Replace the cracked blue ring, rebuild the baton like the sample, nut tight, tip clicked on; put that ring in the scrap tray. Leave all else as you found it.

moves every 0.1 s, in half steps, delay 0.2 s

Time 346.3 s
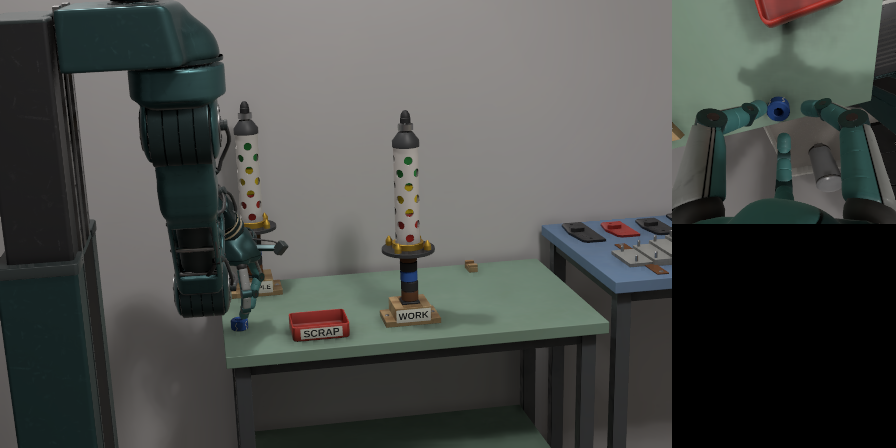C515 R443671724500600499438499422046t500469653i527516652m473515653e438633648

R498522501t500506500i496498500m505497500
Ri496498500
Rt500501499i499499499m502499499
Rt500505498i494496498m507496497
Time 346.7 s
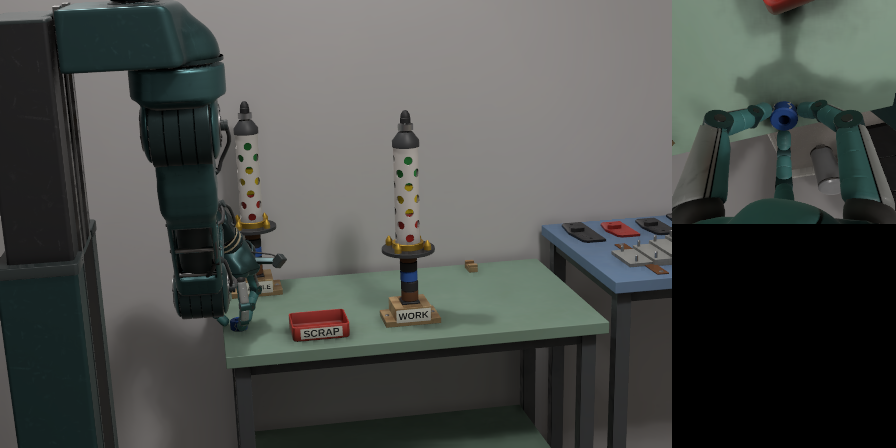C515 R442676725500600500438500422032t500476653i522513652m479512653e438634647

Rt500509497i490494496m511494496
Rt500507498i492495497m508495497
Rt500507497i491495496m509495496
hold
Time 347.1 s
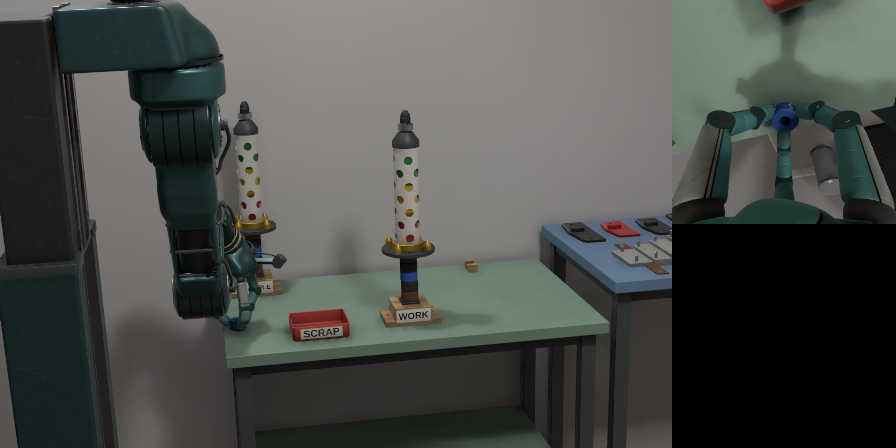C515 R442676725500600500438500422029t500478652i521512652m481511652e438634647

Rt500507497i490494496
Rm509495496
R502496499t500508497m510494495
R502480499
R508464498500502500500i489494495
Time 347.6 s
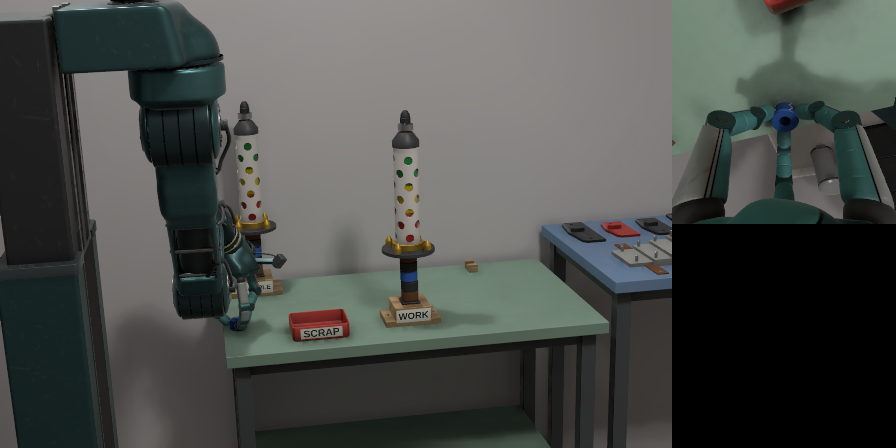C515 R442676725500600500438500422028t500478652i521512652m481511652e438634647

R525458495500506500500
R546462492500508500500m511494495
R569464489500512500500t500509497
R585466484500514500500i488493495
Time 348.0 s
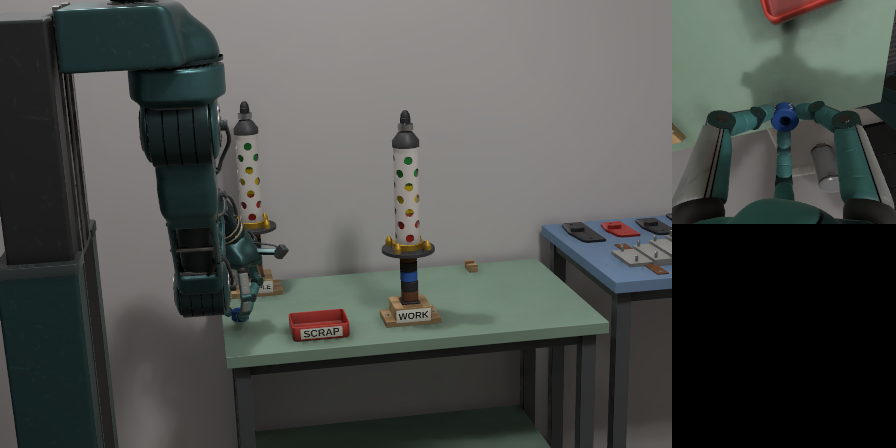C515 R446669724500600500436500423028t500478652i520512652m481511652e439633649

R593470482499516498500
R593472482499516498500t500509496m512493495
R591476483500516500500m512493494
R585484484500516500500t500510496i487493494
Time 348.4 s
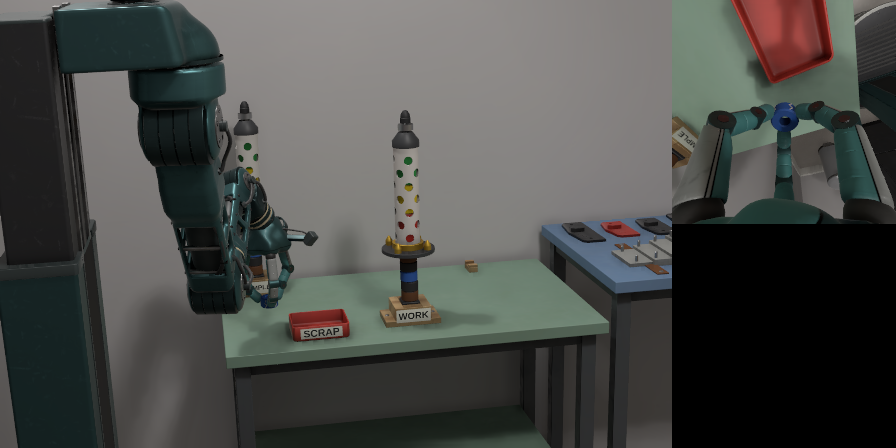C515 R464662721500600500428500430028t500478652i520512652m481511652e447633649

R568492487500512500500
R547496490499508498500
R525498495
R508500498
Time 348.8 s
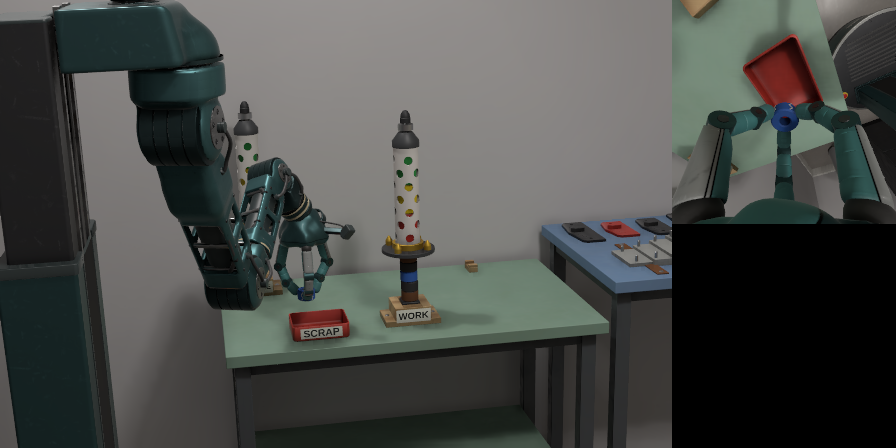C515 R480659718499600501422500438028t500478652i520512652m481511652e453632650

hold
hold
R501516502
R501534502
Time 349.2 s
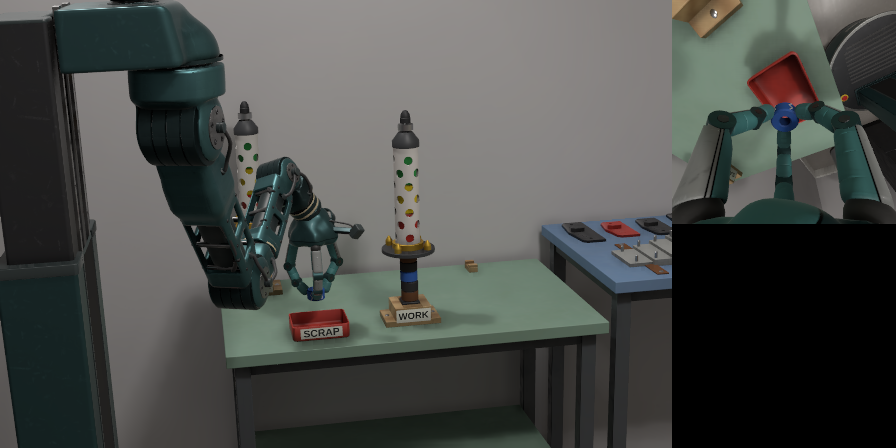C515 R482659718500600500421500438028t500478652i520512652m481511652e453632650

R501546502
R501548502
R501544502
R500538500
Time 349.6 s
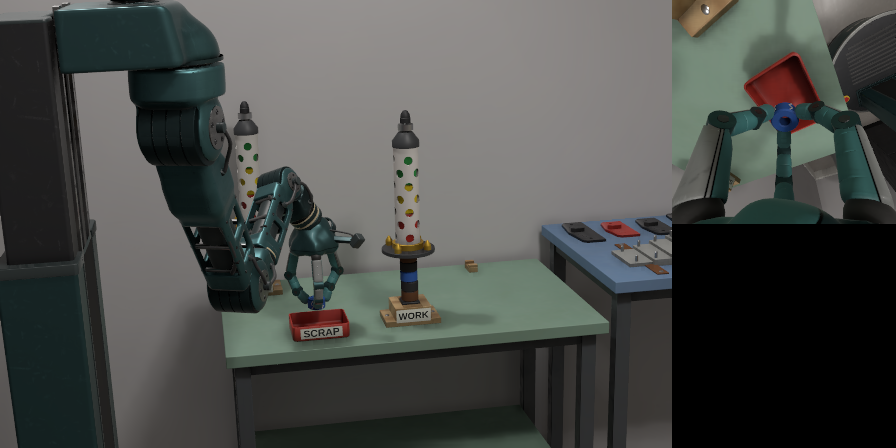C515 R482666718500600500421500438028t500478652i520512652m481511652e453633648

R500528500
R500520500t500508497i490494496m510495496
R500510500t500503499i497498499m503498499
Rt500499500i501500500m499500500
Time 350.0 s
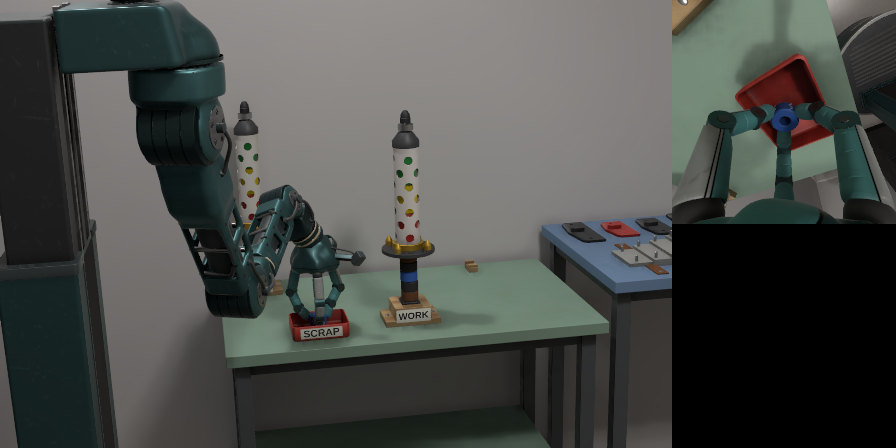C515 R482673718500600500421500438028t500478652i520512652m481511652e452634646

Rt500499500i501501500m499501500
Rt500498500i501501500m499501500
Rt500498500i502501500m498501500
Rt500497500i502501500m498501500
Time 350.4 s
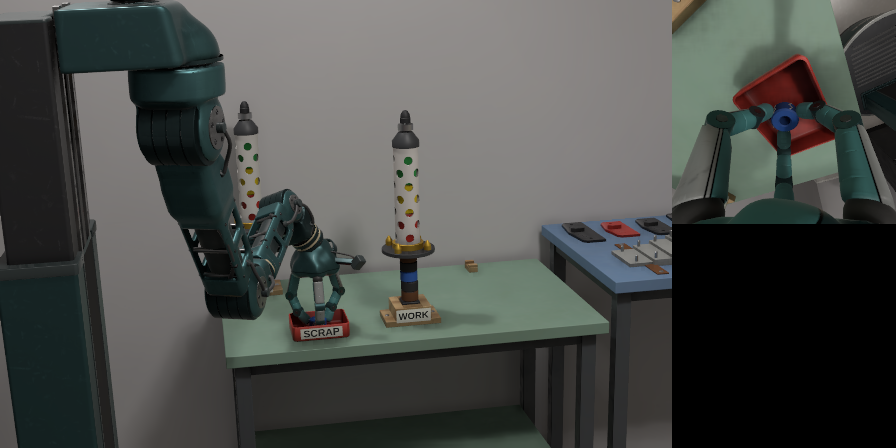C515 R482674718500600500421500438032t500476652i522513652m480512652e452634646

Rt500497500m497502500
hold
hold
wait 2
R500478500
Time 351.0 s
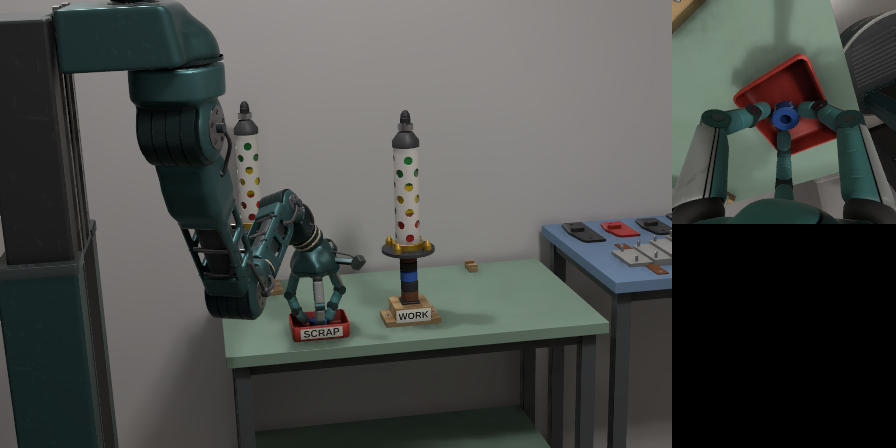C515 R482674718500600500421500438039t500472652i524514652m476514652e452634646

R500456500
R500438500t500499500
R495434498t500497500i502501500m497501500
R482428492t500492500i507504500m493504500
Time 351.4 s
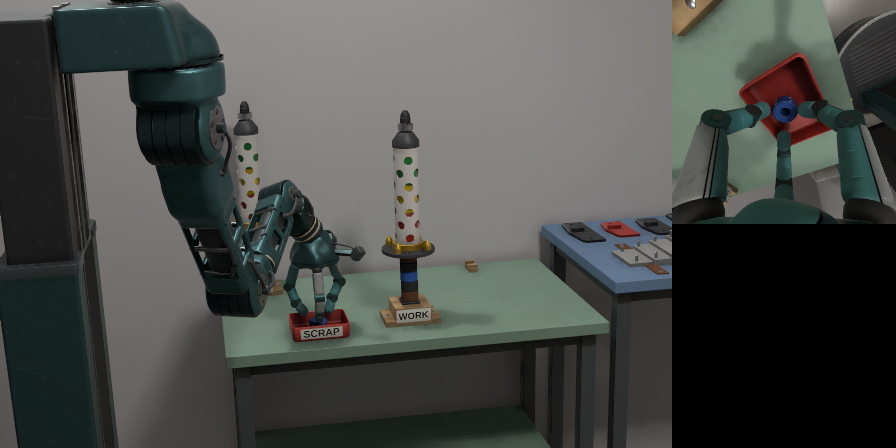C515 R482667718500600500421501438039t500472652i524514652m476514652e453633648

R467424486t500487500i512507500m488507500
R453422481498500501500t500488500i511506500m489506500
R444428478
R453442481
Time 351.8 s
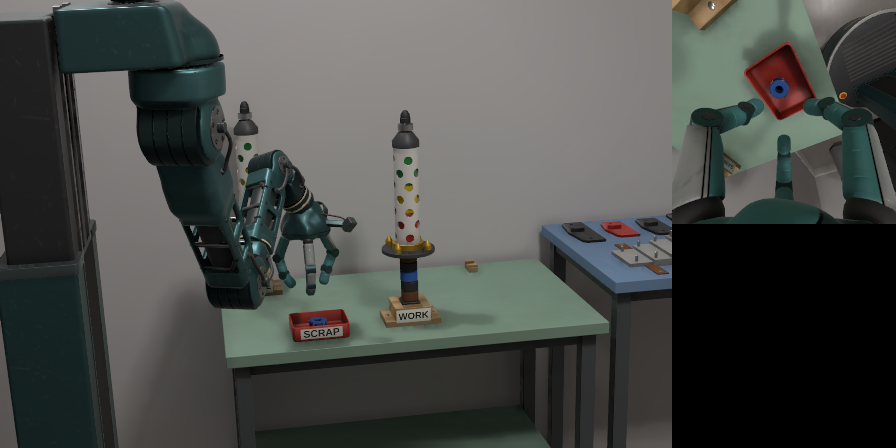C515 R476651716500600501421501438063t500460653i534520652m466520653e451631651

R465458487
R482478492
hold
R500500500
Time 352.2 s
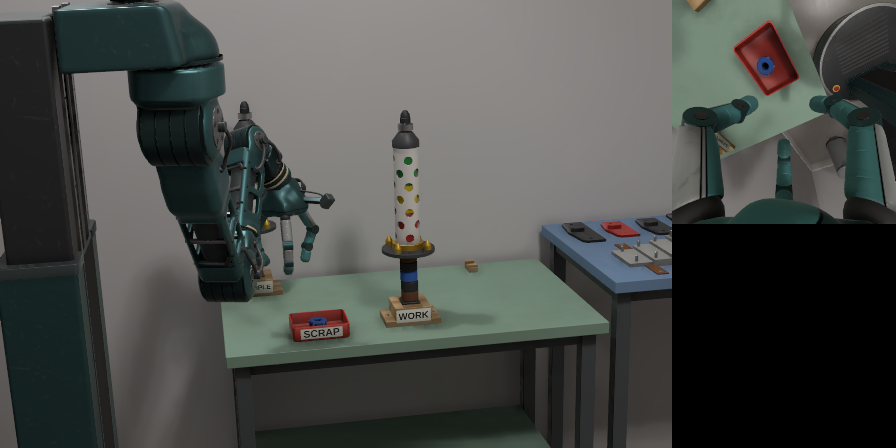C515 R468642713500600500421500438069t500457653i537521652m463521652e448629654

hold
hold
hold
hold
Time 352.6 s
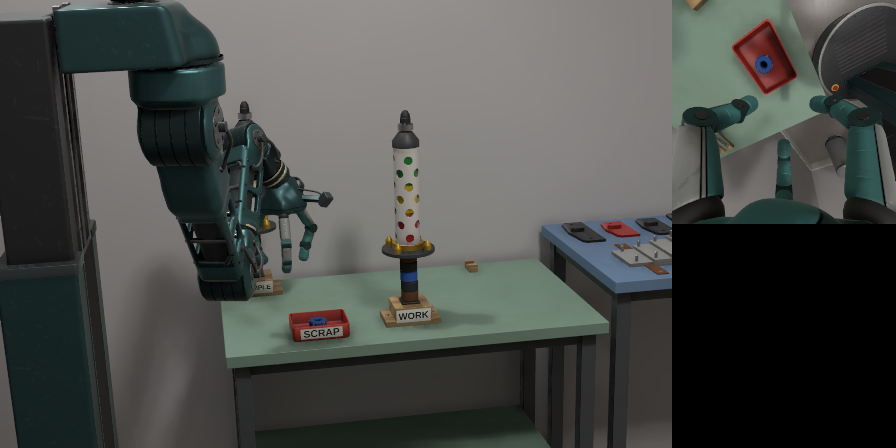C515 R468642713500600500421500438070t500457653i537521652m463521652e448629654

hold
hold
hold
hold
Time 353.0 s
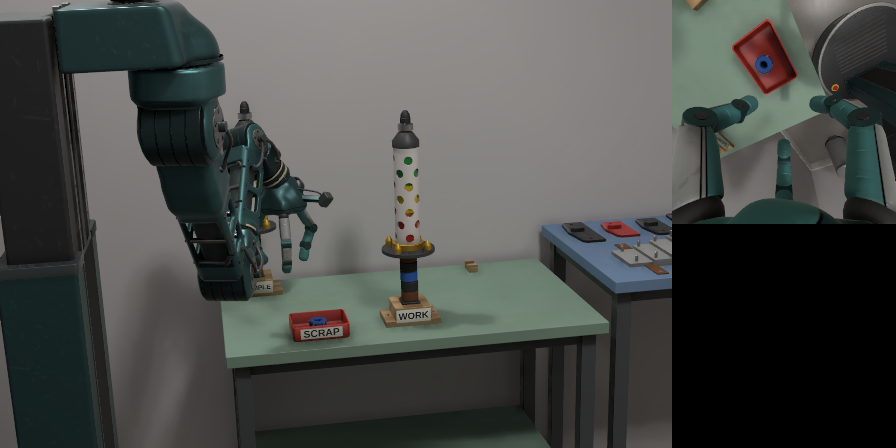C515 R468642713500600500421500438070t500457653i537521652m463521652e448629654

hold
hold
hold
hold
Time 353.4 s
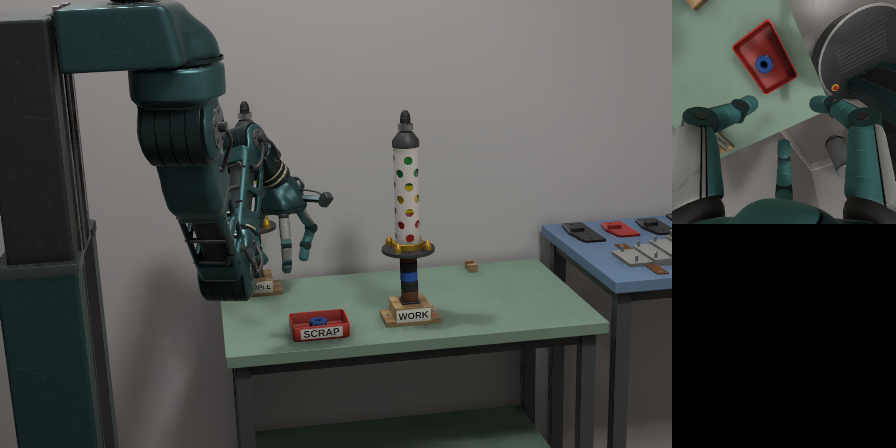C515 R468642713500600500421500438070t500457653i537521652m463521652e448629654

done
